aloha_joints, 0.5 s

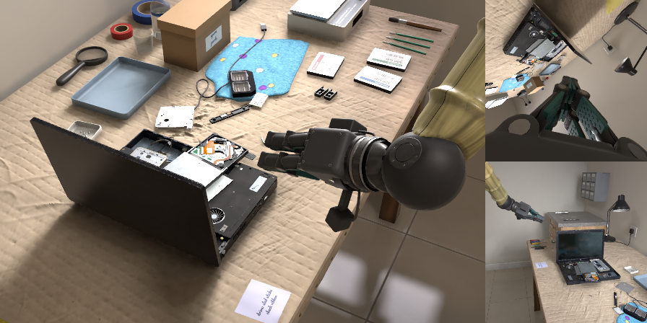R joints 165 6 20 116 95 73 173, 705 -276 322, 45 -79 -42, 72 5 69, 0. Torso joints 401. Camera 916 316 860, -20 -72 -66, -96 28 -1
[2.886, 0.107, 0.351, 2.026, 1.654, 1.271, 3.016, 0.00, 0.401]

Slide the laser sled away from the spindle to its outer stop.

[2.922, -0.125, -0.032, 1.998, 1.985, 0.822, 3.010, 0.00, 0.400]
